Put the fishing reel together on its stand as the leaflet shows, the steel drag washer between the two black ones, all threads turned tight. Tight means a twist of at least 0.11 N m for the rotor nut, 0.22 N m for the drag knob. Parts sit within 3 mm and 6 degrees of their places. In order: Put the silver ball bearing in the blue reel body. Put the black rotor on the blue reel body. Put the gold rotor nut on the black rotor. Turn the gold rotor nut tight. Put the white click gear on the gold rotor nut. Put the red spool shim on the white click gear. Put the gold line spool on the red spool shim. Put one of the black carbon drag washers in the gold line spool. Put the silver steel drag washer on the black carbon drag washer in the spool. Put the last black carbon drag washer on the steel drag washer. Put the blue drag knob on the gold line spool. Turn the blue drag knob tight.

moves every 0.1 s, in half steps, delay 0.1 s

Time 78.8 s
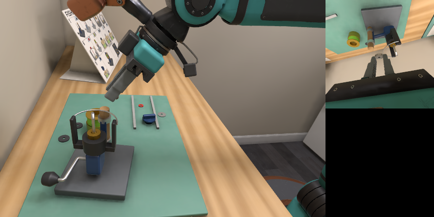C531 R476553341443582492514501401020

R479496444
R491506474
hold
R500500497
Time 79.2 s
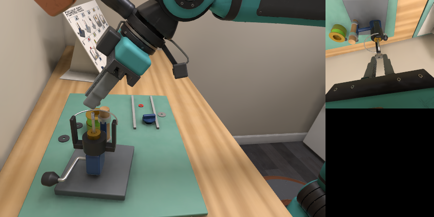C531 R471551330443581489520501402020

hold
hold
hold
R504506499
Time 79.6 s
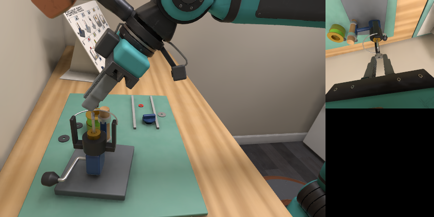C531 R471551329443581488520500402020

R504514499
R504518499
R503516500
R503510500
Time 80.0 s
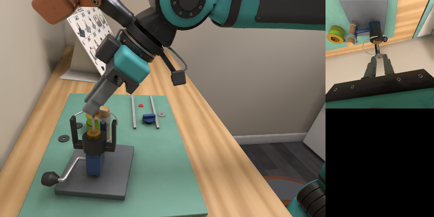C531 R471554329443581488520500402020

R503508500
hold
hold
hold
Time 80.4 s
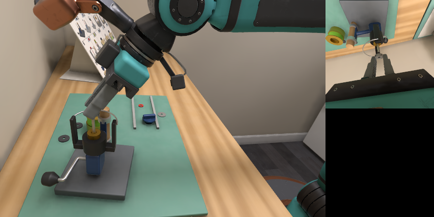C531 R471556329443581488520500402020

hold
R503508500
R503518500
R503530500
R503536500
